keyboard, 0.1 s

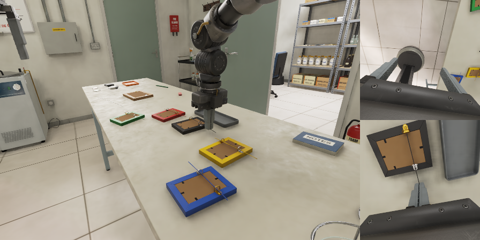R 84 262 598, -2 100 4, 87 0 49, 1. L -377 -2 390, 0 100 0, 93 0 36, 110. Camera 293, -2 37 93, 100 6 0

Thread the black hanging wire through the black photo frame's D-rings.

R> a2 w5 z3
